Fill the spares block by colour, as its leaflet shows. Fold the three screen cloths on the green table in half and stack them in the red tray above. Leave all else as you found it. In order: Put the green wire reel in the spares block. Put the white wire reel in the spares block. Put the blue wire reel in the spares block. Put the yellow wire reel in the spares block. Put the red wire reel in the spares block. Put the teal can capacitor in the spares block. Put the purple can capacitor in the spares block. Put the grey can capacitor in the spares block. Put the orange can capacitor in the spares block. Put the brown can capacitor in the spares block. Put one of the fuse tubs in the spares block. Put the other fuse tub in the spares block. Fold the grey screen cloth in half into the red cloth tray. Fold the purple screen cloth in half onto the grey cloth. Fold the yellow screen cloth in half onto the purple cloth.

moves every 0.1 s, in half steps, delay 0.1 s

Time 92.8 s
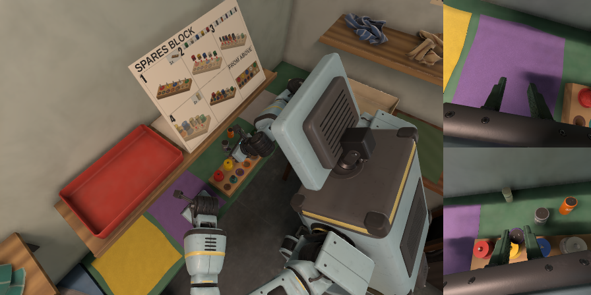C557 R494714381442574535551500586023e567679428 L454724327462587532564500577038e484677232

R542502452490506485500e484488478
R538508450490506481500e483476474
R529514455490506483500e483484474
R520524466491506487500e486504482
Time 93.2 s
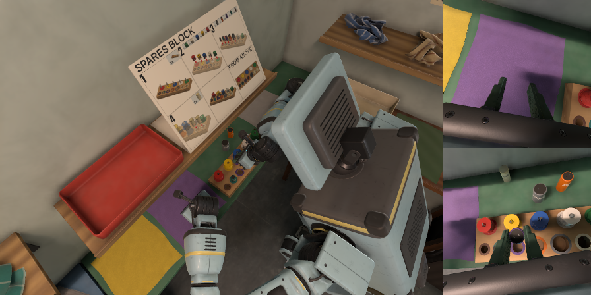C557 R503715371453582531555500584023e564674424 L454724327462587532564500577038e484677232

R508532479493504491500
R501538488497502494500
R499532494498502498500
R498522496498502498500
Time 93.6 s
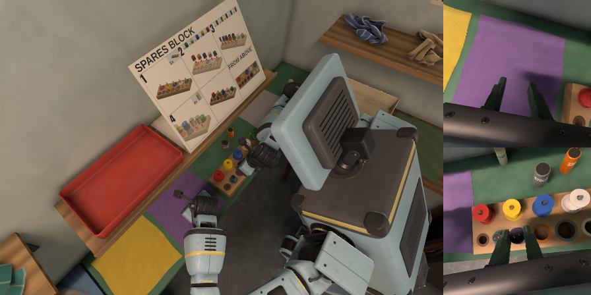C557 R505722367459586529557499582023e561677421 L454724327462587532564500577038e484677233

R500510498
R500504500
hold
hold
hold
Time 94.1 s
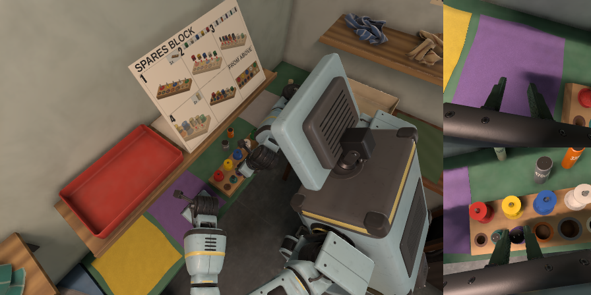C557 R505724367460587529558500581023e561679420 L454724327462587532564500577038e484677232

R500504500
R500508500
R500510500
R500510500
R500510500
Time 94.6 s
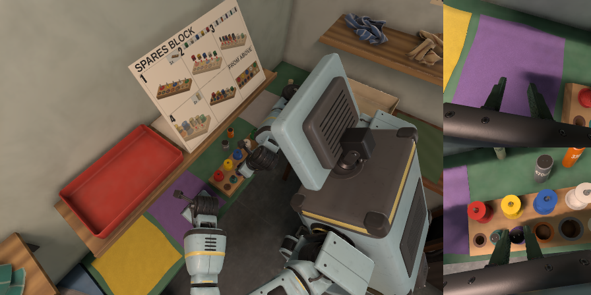C557 R505726367460587529558500581023e561680421 L454724327462587532564500577038e484677232

R500510500
R500512500
R500512500
R500510500
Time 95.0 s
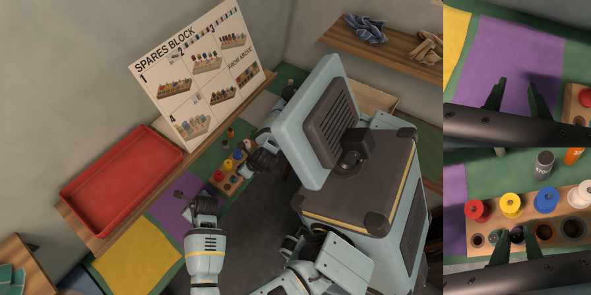C557 R505728366460587529558500581023e561681421 L454724327462587532564500577038e484677232

R500510500
R500512500
R500512500
R500510500
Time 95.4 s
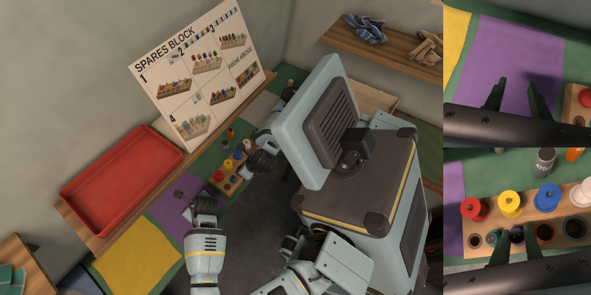C557 R505730367460587529558500581023e561682421 L454724327462587532564500577038e484677232

R500510500
hold
R500500500
hold
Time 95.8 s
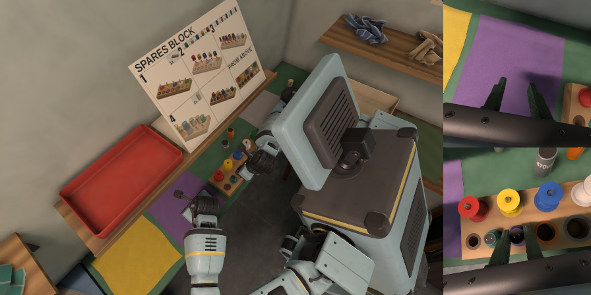C557 R505731367459587529558500581023e561683421 L454724327462587532564500577038e484677232

hold
hold
hold
hold
R500500500500500500511
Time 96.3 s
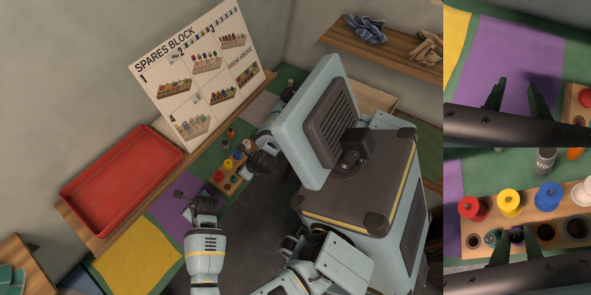C557 R504731367460587529558500582023e561683421 L454724327462587532564500577038e484677232

hold
hold
hold
R500498500
R500490500
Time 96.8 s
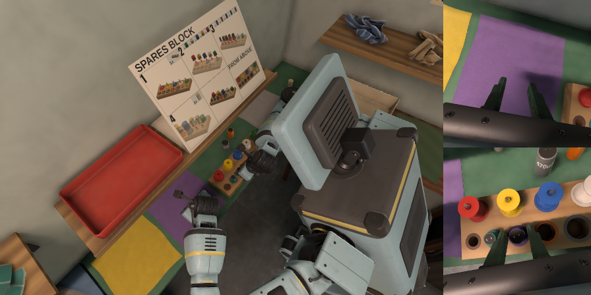C557 R505731367460587529558500581034e561683421 L454724327462587532564500577038e484677232

R500480500
R500468502
R499462508500500502504
R493466523502500504500
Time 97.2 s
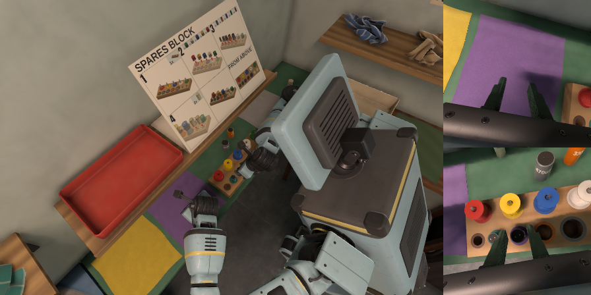C557 R504726367459587529558500582036e561681421 L454724327462587532564500577038e484677232

R485474539505500507505
R480484552507500509500
R479490558507500509503
R479494560505500509500
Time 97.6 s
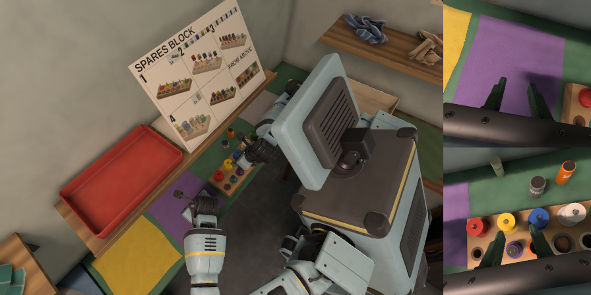C557 R501721376455583532558500582047e564678425 L454724327462587532564500577038e484677232

R479498560505500507500
R479502562505500507500
R479502560505500507503
R480506554
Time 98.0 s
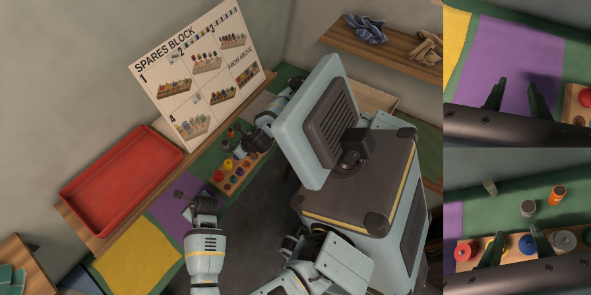C557 R496721389451580535558500582050e569678431 L454724327462587532564500577038e484677232

R481510546500500500500
R481516540496500496500e511506511
R484518532494500495500e507504507
R487514523496500496500
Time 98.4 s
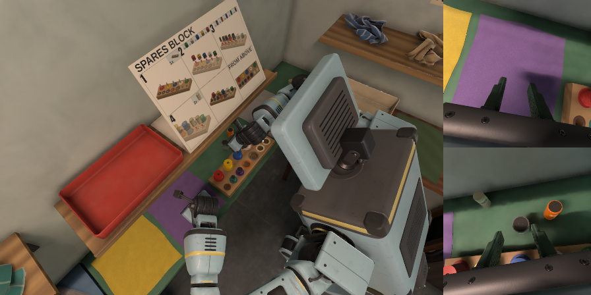C557 R492724399452581534558500582050e573680435 L454724327462587532564500577038e484677232

R492510515496500496500
R497508508498500498500
hold
R500500500
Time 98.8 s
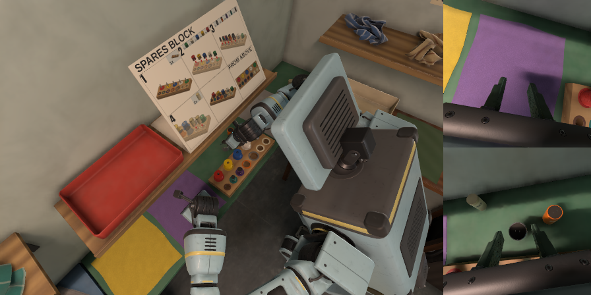C557 R491726402453582533558500582050e574681436 L454724327462587532564500577038e484677232

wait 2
R498504500
R498510502498500498500
R496518504
R496524504498500496497
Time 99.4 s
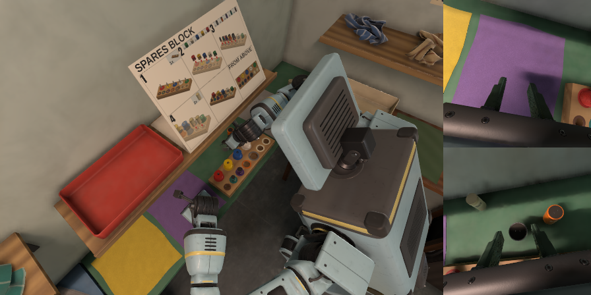C557 R490727402454583533558500582050e574681436 L454724327462587532564500577038e484677232

R494526503496500496497
R494524503496500496500
R496518504
R498512502
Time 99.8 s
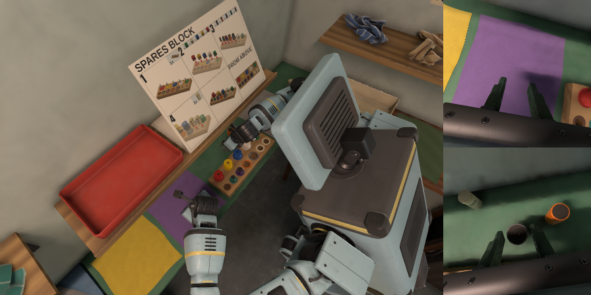C557 R489732402456585531558500582047e573684435 L454724327462587532564500577038e484677232

R500506500
R500502500
hold
R500500500498500500476
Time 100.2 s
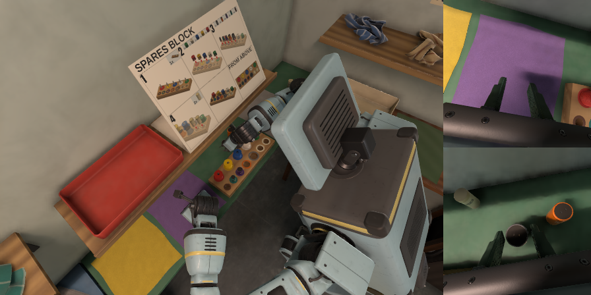C557 R489733403457585531558500582047e573685435 L454724327462587532564500577038e484677232

hold
hold
hold
hold
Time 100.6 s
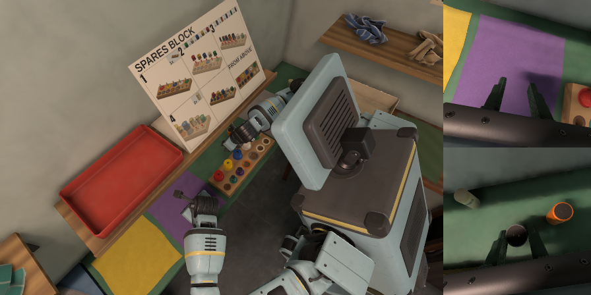C557 R489733403457585530558500582034e573685435 L454724327462587532564500577038e484677232

hold
R502492500504500502500
R504482498507500507500
R507468495509500513500
R511458493510500515500
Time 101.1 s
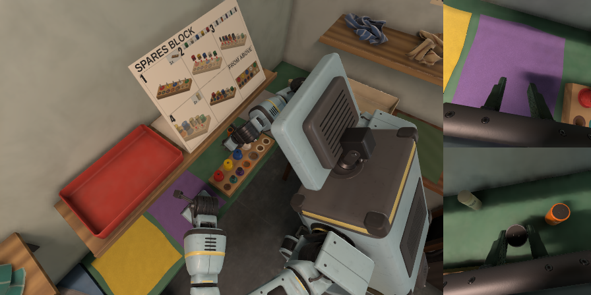C557 R489731402454582533558500582034e573684435 L454724327462587532564500577038e484677232

R519448492514500518500
R526446487514500518500e513468510
R532448484512500518500
R536454484511500513500
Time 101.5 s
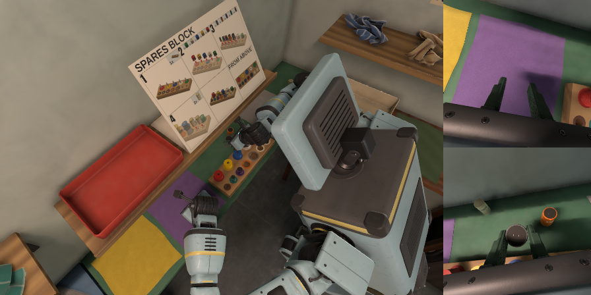C557 R494720400443572540558500582034e575679437 L454724327462587532564500577038e484677232

R545466479504500502500
R553478474497502494500
R558488472491502489500
R560494473490500485500e509486505
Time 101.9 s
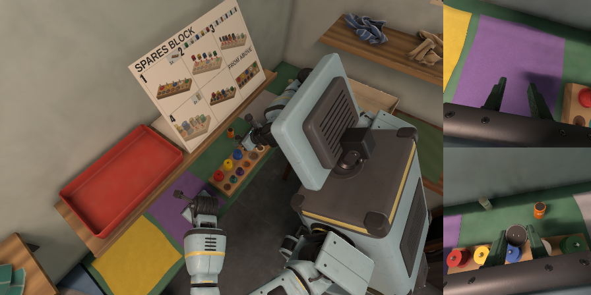C557 R504713395442571541558500581034e577675438 L454724327462587532564500577038e484677232

R562502471488502482500
R560508469488502482500
R552516472490502485500e502490500
R539522478489502487500e504478498
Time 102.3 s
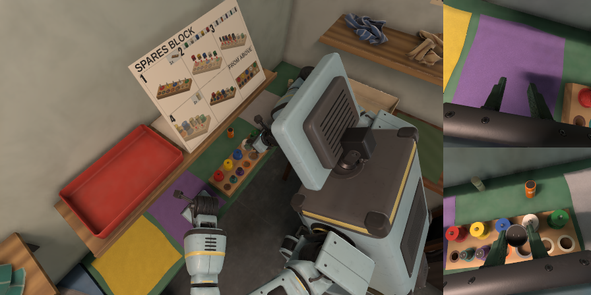C557 R517714389451580535558500581034e579674439 L454724327462587532564500577038e484677232

R522532486493504491500
R509540495495504493500
R500536498
R498524500498500498500
